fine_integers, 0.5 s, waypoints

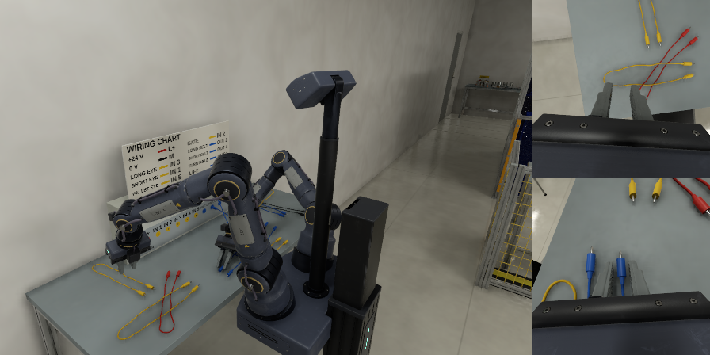R 408 -6 17, -16 69 -70, 97 22 0, 22. L 408 408 253, 37 -7 -93, -21 -98 0, 26. Base. Camera -421 873 890, 53 -76 -37, -81 -58 2
40803,-570,1655,-15256,-19151,-6329,2169,40793,40761,25323,30322,-3189,5895,2583,0,0,0

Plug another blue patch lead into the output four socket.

40827,-569,3143,-15226,-19215,-6324,0,40806,40765,25314,30320,-3188,5895,2583,25,45,-4
